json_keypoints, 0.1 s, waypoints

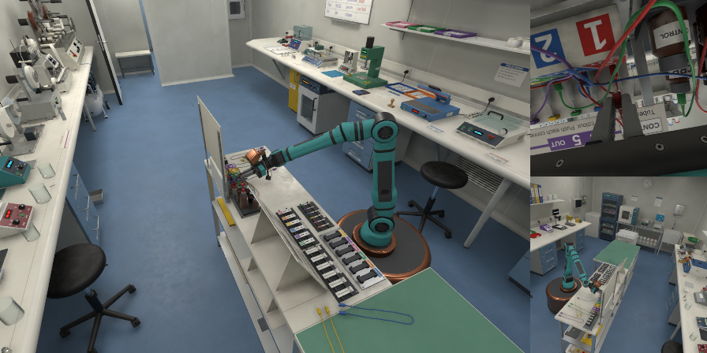R 805 -303 105, 97 7 -24, -7 100 1, 11. Camera 1104 882 981, -28 -76 -59, -94 35 -1
{"arm": {"points": [689.2, -311.0, 133.4, 806.5, -317.8, 104.5, 804.3, -287.3, 104.7]}}

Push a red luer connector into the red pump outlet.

{"arm": {"points": [685.5, -304.9, 122.1, 802.4, -306.1, 93.2, 800.9, -286.1, 93.3]}}
